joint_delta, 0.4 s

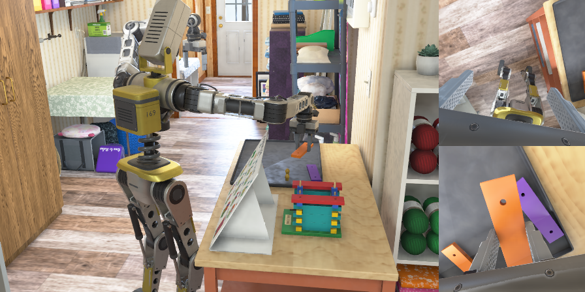R joints 77 71 -82 87 -94 86 2, 445 -437 110, 0 0 -100, 25 -97 0, 39. L joints 141 33 -110 96 -47 97 -122, 381 133 403, 0 0 -100, 0 -100 0, 110. Torso joints 471. Base. Camera -1149 -1485 797, 68 65 -34, 69 -73 -3

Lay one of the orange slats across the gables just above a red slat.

R494685527583538518567490 B500500500
